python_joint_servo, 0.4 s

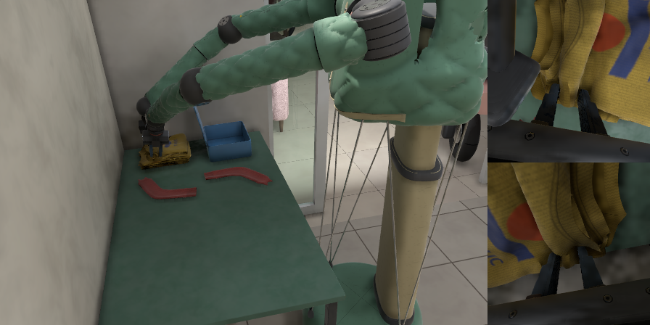R joints 78 26 -121 54 83 -60 -69, 970 -369 70, 7 -30 -95, 96 28 -2, 27. L joints 74 -7 -117 45 90 -44 -15, 925 -233 70, 23 -19 -95, -94 -30 -17, 28. Torso joints 911. Base. Camera 303 1301 923, 13 -86 -50, -99 -10 -7
right.servo_j([1.364, 0.457, -2.107, 0.936, 1.447, -1.050, -1.209])
right.gripper.move(0.027)
left.servo_j([1.294, -0.119, -2.050, 0.790, 1.565, -0.760, -0.262])
left.gripper.move(0.028)
torso.move(0.911)
base.move(0.000, 0.000, 0.000)

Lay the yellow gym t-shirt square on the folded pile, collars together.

right.servo_j([1.355, 0.442, -2.099, 0.901, 1.459, -1.061, -1.233])
right.gripper.move(0.033)
left.servo_j([1.256, -0.124, -1.968, 0.707, 1.660, -0.815, -0.416])
left.gripper.move(0.034)
